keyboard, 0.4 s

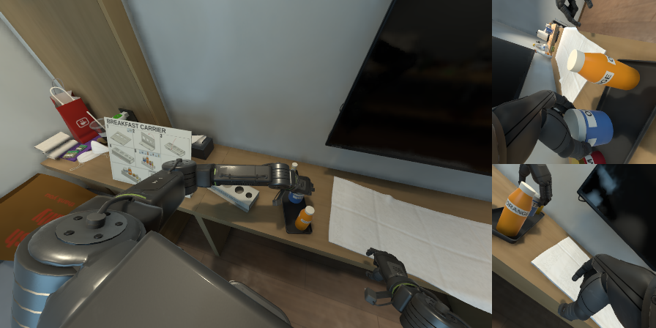R 376 579 111, 7 98 19, 35 -21 91, 27, tips 12 12 105, 12 67 106, 5 37 62, -8 34 55, -18 33 50. L 208 559 360, 9 88 46, -98 0 19, 52, tips 13 -7 105, 18 -72 105, 3 -72 105, -10 -68 102, -23 -68 92. Base. Camera 657, 0 74 67, 100 0 0

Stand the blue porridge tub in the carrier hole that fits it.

L> r1 x15
